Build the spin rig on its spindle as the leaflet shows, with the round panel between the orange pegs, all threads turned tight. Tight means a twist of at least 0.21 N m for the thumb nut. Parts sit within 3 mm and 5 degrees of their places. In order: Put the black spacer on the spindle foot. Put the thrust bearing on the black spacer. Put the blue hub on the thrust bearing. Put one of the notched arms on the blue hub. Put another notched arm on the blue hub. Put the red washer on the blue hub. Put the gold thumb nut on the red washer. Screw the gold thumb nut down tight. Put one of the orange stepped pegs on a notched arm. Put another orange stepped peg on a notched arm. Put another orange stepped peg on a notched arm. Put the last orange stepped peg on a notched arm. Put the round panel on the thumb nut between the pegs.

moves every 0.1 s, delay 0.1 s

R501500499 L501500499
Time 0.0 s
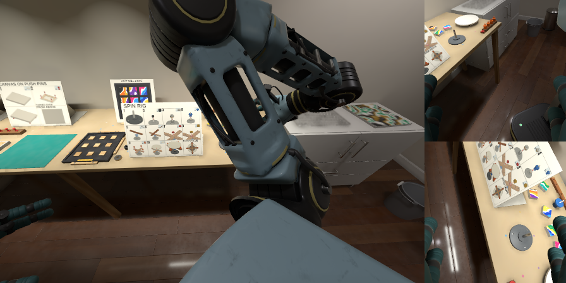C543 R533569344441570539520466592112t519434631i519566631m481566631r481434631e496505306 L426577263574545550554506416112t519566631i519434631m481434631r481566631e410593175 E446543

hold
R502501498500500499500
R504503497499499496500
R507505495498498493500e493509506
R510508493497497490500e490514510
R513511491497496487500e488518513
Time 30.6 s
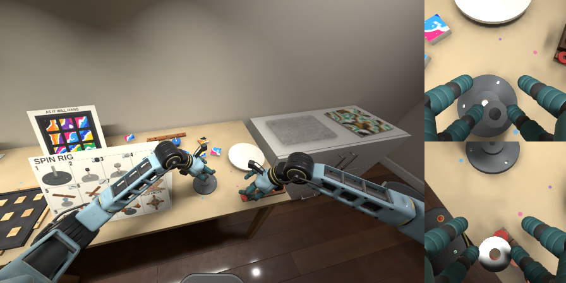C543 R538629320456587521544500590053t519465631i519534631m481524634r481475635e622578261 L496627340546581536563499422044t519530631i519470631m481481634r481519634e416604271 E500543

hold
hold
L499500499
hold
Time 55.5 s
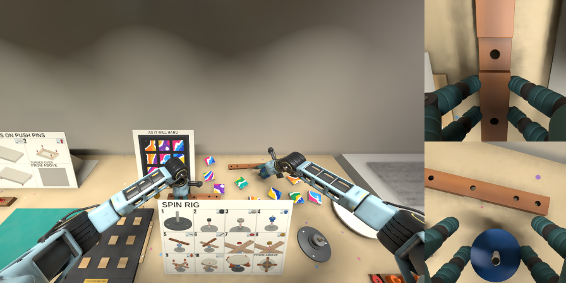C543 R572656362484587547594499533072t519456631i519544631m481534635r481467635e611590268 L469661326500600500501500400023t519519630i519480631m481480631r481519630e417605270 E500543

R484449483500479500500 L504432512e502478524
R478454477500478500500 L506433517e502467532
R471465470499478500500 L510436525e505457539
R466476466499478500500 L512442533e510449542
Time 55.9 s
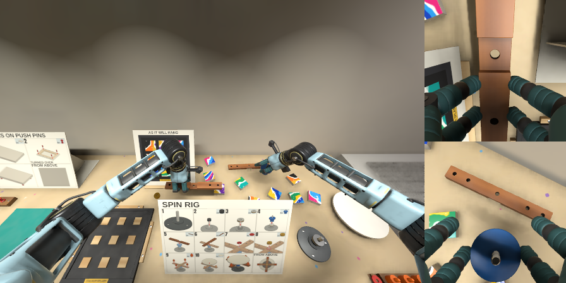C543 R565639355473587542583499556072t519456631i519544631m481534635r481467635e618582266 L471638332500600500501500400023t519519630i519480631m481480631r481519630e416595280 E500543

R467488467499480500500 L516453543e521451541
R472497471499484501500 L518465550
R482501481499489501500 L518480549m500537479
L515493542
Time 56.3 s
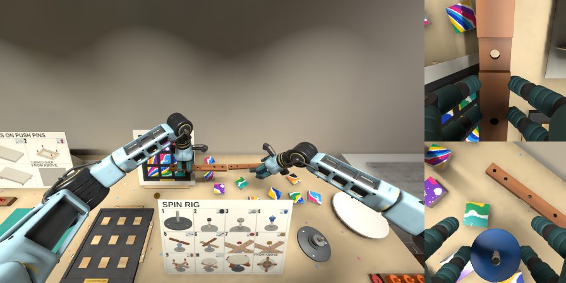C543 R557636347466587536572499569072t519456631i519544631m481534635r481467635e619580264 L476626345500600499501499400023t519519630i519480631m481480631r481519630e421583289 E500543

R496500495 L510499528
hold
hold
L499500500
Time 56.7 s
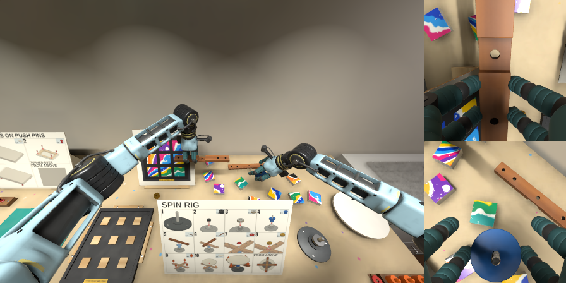C543 R555637345464587534569500572072t519456631i519544631m481534635r481467635e619580263 L479625354500600499501499400023t519519630i519480631m481480630r481519630e431578294 E500543

hold
hold
B499498500
B498493500
B496485500
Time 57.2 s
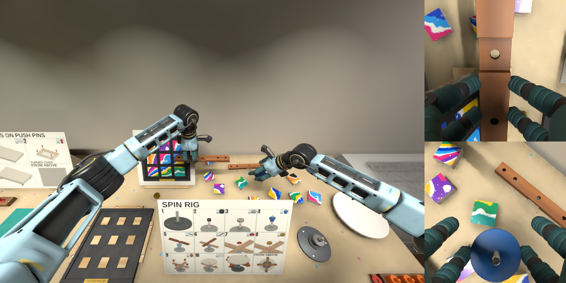C543 R556637345464587534569500572072t519456631i519544631m481534635r481467635e620580263 L479625354500600500501500400023t519519630i519480631m481480630r481519630e432578294 E500543

B493476500
B490468500
B488461500
B486455500
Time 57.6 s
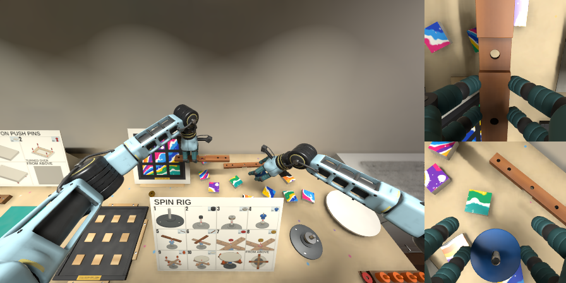C543 R556636345464587534569500572072t519456631i519544631m481534635r481467635e623580262 L479625354500600500501500400023t519519630i519480631m481480630r481519630e434578293 E500543

B485449500
B483445500
B482441500
B481438500
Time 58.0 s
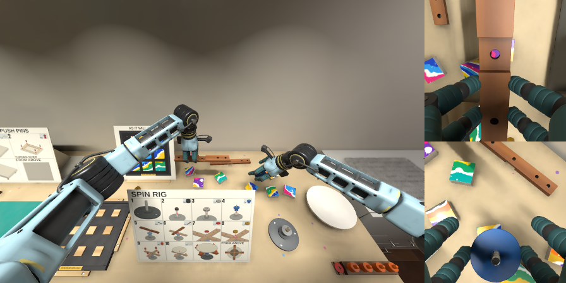C543 R556636345464587534569500572072t519456631i519544631m481534635r481467635e620580263 L479625354500600500501500400023t519519630i519480631m481480630r481519630e431578294 E500543

B481436500
B481436499
B481436499
B481438500
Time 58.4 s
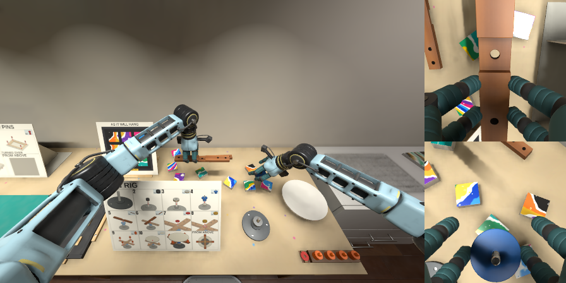C543 R555636345464587534569500572072t519456631i519544631m481534635r481467635e619581264 L479625354500600500501500400023t519519630i519480631m481480630r481519630e431578295 E500543

B482440500
R498499499 B483444500
B484449500
B486454500
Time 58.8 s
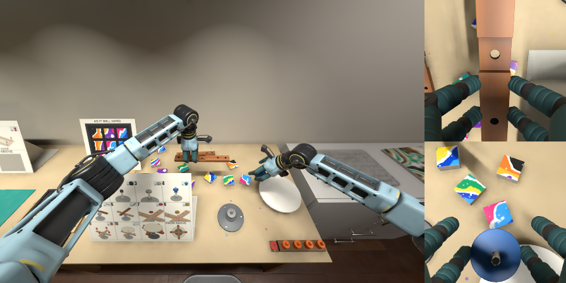C543 R555637345464587534569500572072t519456631i519544631m481534635r481467635e621581263 L478625354500600500501500400023t519519630i519480631m481480630r481519630e433578294 E500543

B488460500
B490468500
B493476500
B495483500
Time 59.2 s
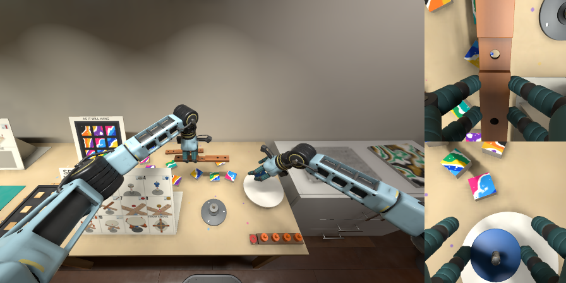C543 R555637345464587534569500572072t519456631i519544631m481534635r481467635e618581264 L478625354499600500501500400023t519519630i519480631m481480630r481519630e430578295 E500543

B497491500
Lt500477490m500537478r500465481
hold
hold
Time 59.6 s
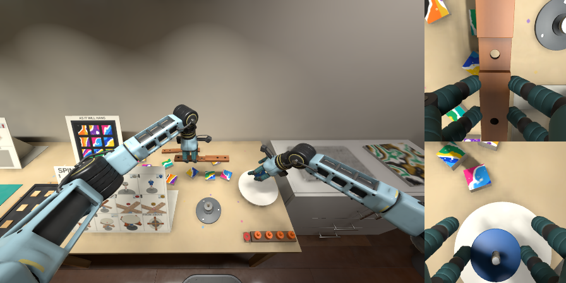C543 R555637345464587534569500572072t519456631i519544631m481534635r481467635e618581264 L478625354500600500501500400023t519519630i519480631m481480630r481519630e430578295 E500543

hold
hold
R490499493
R476500488
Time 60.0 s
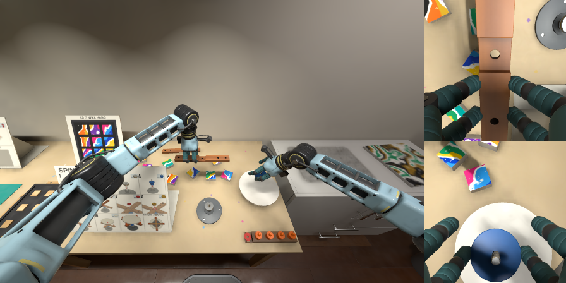C543 R555637345464587534569500572072t519456631i519544631m481534635r481467635e619581264 L479625354500600500501500400023t519519630i519480630m481480630r481519630e431578295 E500543

R460500481
R450499477
R443498473
R441497471
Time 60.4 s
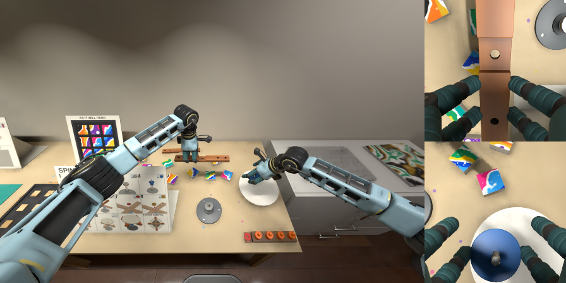C543 R544637339464587534569500572072t519456631i519544631m481534635r481467635e616584266 L479625354500600500501500400023t519519630i519480630m481480630r481519630e431578294 E500543

R440497470
R439497470500499500500
R439498471
R439500471
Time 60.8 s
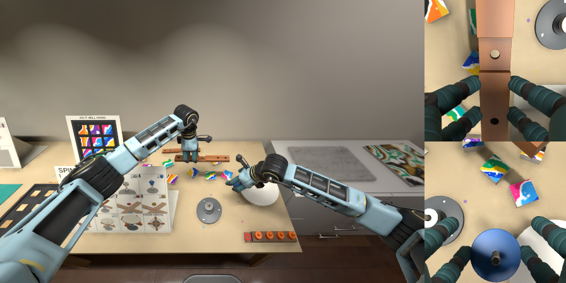C543 R527636331464587534569500572072t519456631i519544631m481534635r481467635e610589270 L479625354500600500501500400023t519519630i519480630m481480630r481519630e431578295 E500543

R440504471
R442507472
R450510475
R460511480
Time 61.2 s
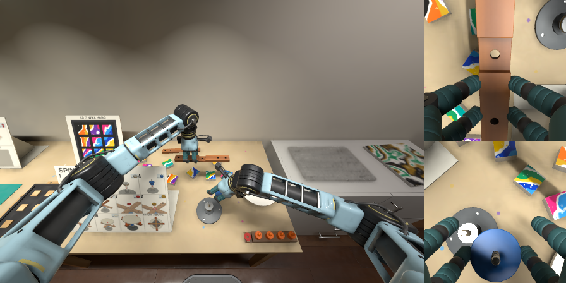C543 R508637322464587534569500572072t519456631i519544631m481534635r481467635e598596276 L479625354500600500501500400023t519519630i519480630m481480630r481519630e431578295 E500543

R475508486500499501500
R487504492
hold
hold
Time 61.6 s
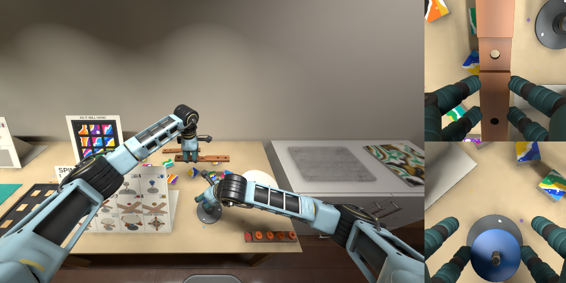C543 R498640317464587534569500573072t519456631i519544631m481534635r481467635e591600277 L479625354500600500501500400023t519519630i519480630m481480630r481519630e431578295 E500543

hold
hold
R499500501500501500500
R498501502501502499500
R498503502
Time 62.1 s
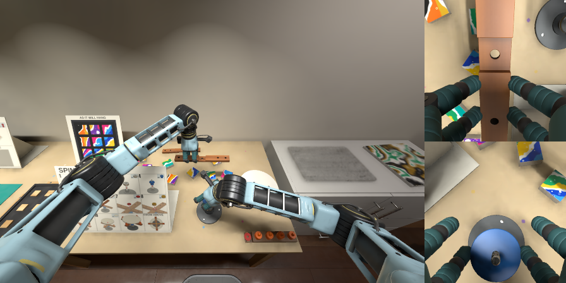C543 R497641317463587534569501573072t519456631i519544631m481534635r481467635e591600277 L479625354500600500501500400023t519519630i519480630m481480630r481519630e431578295 E500543

R499504501
R500506500
R500507499
R500508499
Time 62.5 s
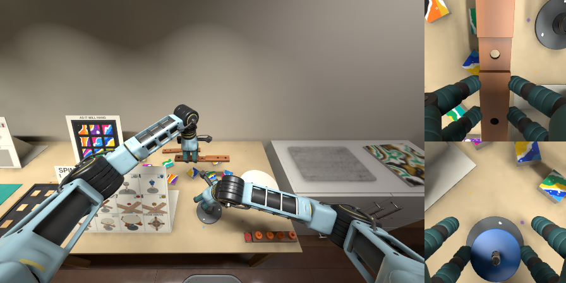C543 R497642318465587535570499572072t519456631i519544631m481534635r481467635e590601277 L479625354500600500501500400023t519519630i519480630m481480630r481519630e431578295 E500543

R500509498 Lt500478490m500538477
R500511498
R500514498
R500517499
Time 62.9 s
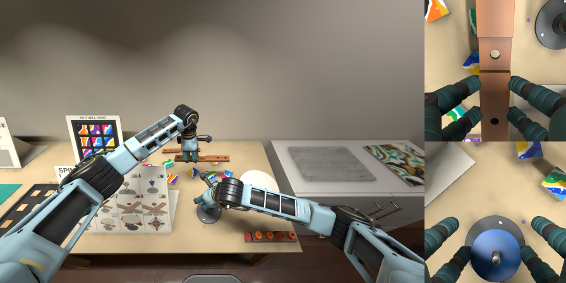C543 R497646318465587535570499572072t519456631i519544631m481534635r481467635e589602276 L479625354500600500501500400023t519519630i519480630m481480630r481519630e431578295 E500543

R500517499
R500512499
R501507499
hold
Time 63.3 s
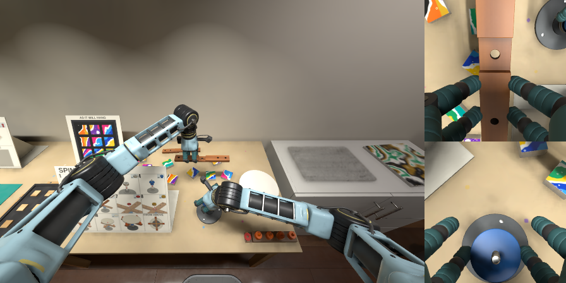C543 R497650318465587535570499572072t519456631i519544631m481534635r481467635e589603275 L479625354500600500501500400023t519519630i519480630m481480630r481519630e431578295 E500543

hold
R500500499
hold
Rm500495500r500505500
Rm500499500r500499500
Rt500498500i500502500m500502500r500498500
Rt500495500i500505500m500504499r500496499
Rm500508498r500493498
Rt500501500i500500499m500512497r500487497
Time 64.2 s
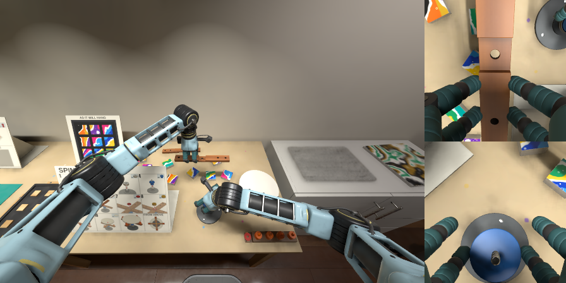C543 R497651318465587535570499572075t519454631i519545631m481536635r481464635e589603275 L479625354500600500501500400023t519519630i519480630m481480630r481519630e431578295 E500543

Rt500505500i500495500m500507497r500492497
Rt500506500m500502498r500497498
Rr500502499
Rm500498499
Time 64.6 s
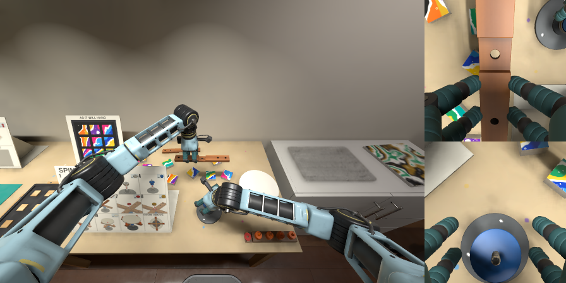C543 R497651318465587535570499572069t519458631i519543631m481544631r481456632e589603275 L479625354500600500501500400023t519519630i519480630m481480630r481519630e431578295 E500543

hold
Rm500499500r500501500
R500495499r500501500
R500487499
R503476501499499500500
R509465504499497499500
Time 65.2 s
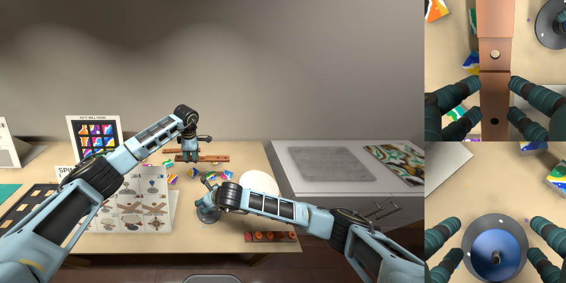C543 R497650318465587535570499572068t519458631i519543631m481542631r481457631e589603275 L479625354500600500501500400023t519519630i519480630m481480630r481519630e431578295 E500543

R522464511498494498500
R538472519497491497500
R550483525497488496500
R557491529496486496500
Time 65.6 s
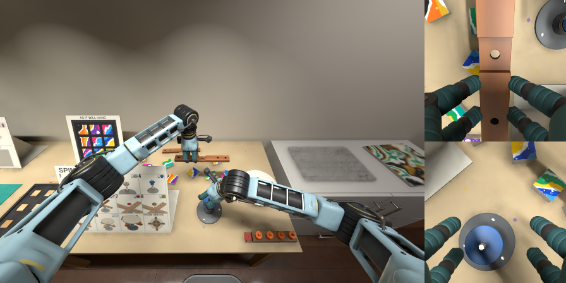C543 R505639322464588531564500576068t519458631i519543631m481542631r481457631e597595278 L479625354500600500501500400023t519519630i519480630m481480630r481519630e431578295 E500543

R560496530496486495500
R561498531496486495500
R561501531497486495500 L500501493
R560503531497486495500 L502504482t500478491m500538476r500466482
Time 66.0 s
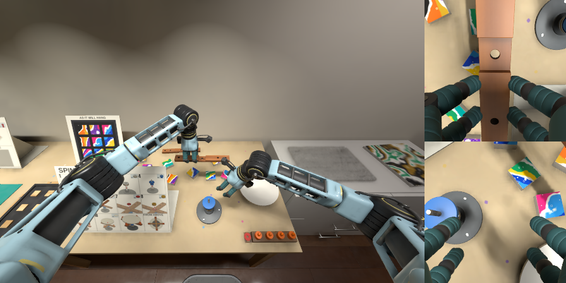C543 R523638332465591521551500586068t519458631i519543631m481542631r481457631e606587276 L479625354500600500501500400023t519519630i519480630m481480630r481519630e431578294 E500543

R559504531498485494500 L506507468
R559506530498485494500 L509509454500499500500
R559507530498486494500 L511510444
R559510529498486494500 L512511438500499500500
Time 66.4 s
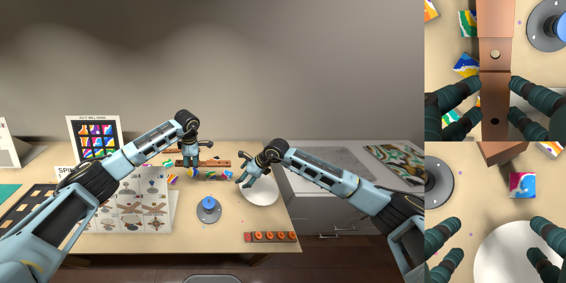C543 R543640342468594513536500593068t519458631i519543631m481542631r481457631e609583276 L481627344500600501501501400023t519519630i519480630m481480630r481519630e425583291 E500543

R558512529498486493500 L512515437e484523482
R557516528499486493500 L512520438500499500500
R552517526499487493500 L510524445
R544518521500488494500 L508525455
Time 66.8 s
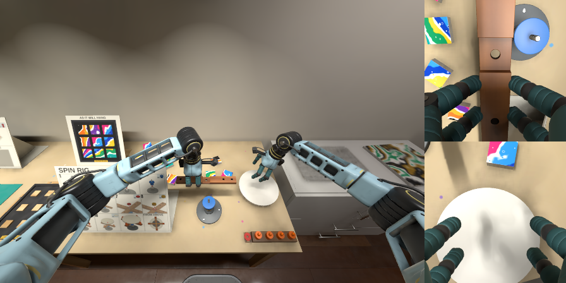C543 R561645352472596506521501598068t519458631i519543631m481542631r481457631e606582280 L486633325499600502502502400023t519519630i519480630m481480630r481520630e420590285 E500543

R531515515500491495500 L505521468
R518509508 L503513482
R507504503
hold
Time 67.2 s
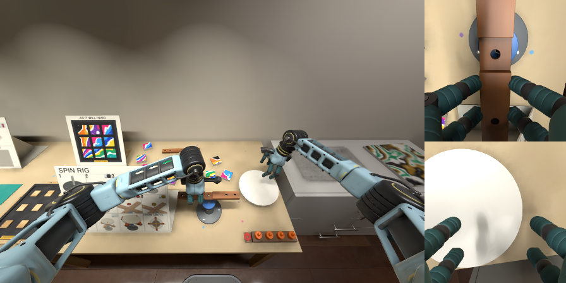C543 R571649357476597502512501599068t519458631i519543631m481542631r481457631e603582282 L488639315499600501502501400023t519520630i519480630m481480630r481520631e419593282 E500543

hold
hold
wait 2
L498502500
L498505500499501499500
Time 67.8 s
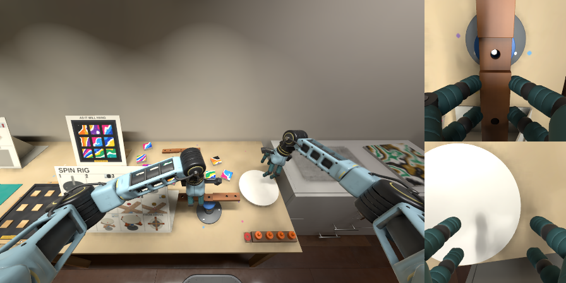C543 R572649357476597503512500599068t519458631i519543631m481542631r481457631e603582282 L488639315499600501502501400023t519520630i519480630m481480630r481520631e419593282 E500543

L498508500
L498509500
L499509499
L499510499
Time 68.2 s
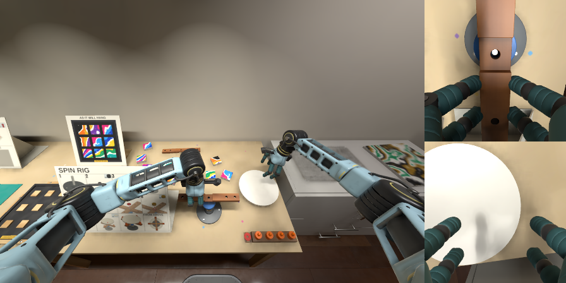C543 R572649357476597503512500599068t519458631i519543631m481542631r481457631e603582282 L488641315500600500502500400023t519520630i519480630m481480630r481520631e419594282 E500543

L499512499
L499514499
L500514499
L500513500
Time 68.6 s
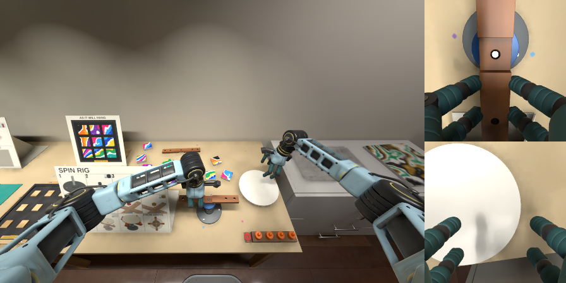C543 R572649357476597503512500599068t519458631i519543631m481542631r481457631e603582282 L487645315500600500502500400023t519520630i519480630m481480630r481520631e419595281 E500543

L501512500
L501510500
hold
L500503500
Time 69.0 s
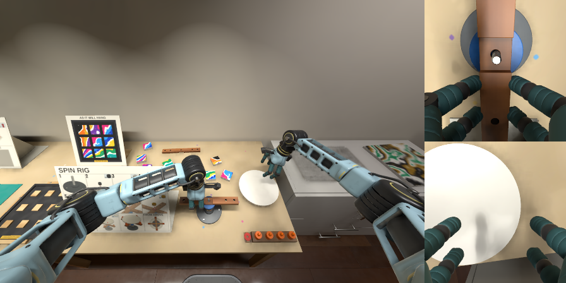C543 R572649357476597503512500599068t519458631i519543631m481542631r481457631e603582282 L488650316500600500502500400023t519520630i519480630m481480630r481520631e420596281 E500543

hold
hold
hold
R509502495500501500500t500512500i500488500m500488500r500511500 Lt500488496i500520492m500521491r500481493
R519505490500503500500 Lt500499500i500499500m500499500r500499500
